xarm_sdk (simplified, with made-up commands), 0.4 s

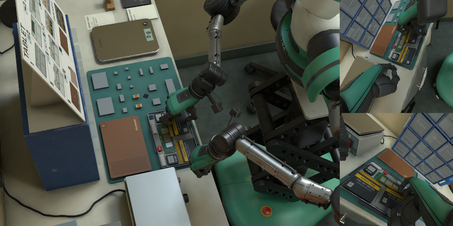R 421 20 25, 1 1 -100, 100 9 1, 28, tips 16 17 107, 17 76 108, 6 45 63, -10 43 56, -22 42 51. L 361 227 73, -28 16 -95, -83 45 32, 0, tips 32 -78 94, 29 -110 121, 5 -41 64, -10 -38 59, -22 -37 55. Base. Camera 604 914 1370, -10 -57 -82, -99 15 1
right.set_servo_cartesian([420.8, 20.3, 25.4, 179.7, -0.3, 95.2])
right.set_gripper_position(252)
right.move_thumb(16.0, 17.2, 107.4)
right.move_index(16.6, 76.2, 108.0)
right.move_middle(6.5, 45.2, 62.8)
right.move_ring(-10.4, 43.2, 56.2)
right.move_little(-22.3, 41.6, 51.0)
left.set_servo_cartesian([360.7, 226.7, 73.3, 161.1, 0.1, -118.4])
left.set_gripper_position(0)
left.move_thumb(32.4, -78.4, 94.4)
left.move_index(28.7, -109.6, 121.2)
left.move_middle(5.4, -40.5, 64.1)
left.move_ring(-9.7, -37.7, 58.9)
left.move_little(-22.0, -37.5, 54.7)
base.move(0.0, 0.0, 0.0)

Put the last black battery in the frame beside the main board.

right.set_servo_cartesian([412.8, 25.0, 21.8, 179.9, -0.3, 95.3])
right.set_gripper_position(119)
right.move_thumb(16.1, 24.3, 105.9)
right.move_index(17.5, 68.8, 105.8)
right.move_middle(6.5, 45.2, 62.7)
right.move_ring(-10.6, 42.5, 56.7)
right.move_little(-21.8, 41.5, 51.4)
left.set_servo_cartesian([360.8, 226.3, 73.1, 161.1, 0.1, -118.4])
left.move_index(28.7, -108.9, 121.6)
left.move_middle(5.4, -40.7, 63.8)
left.move_ring(-10.2, -37.1, 59.0)
left.move_little(-21.2, -37.1, 54.8)
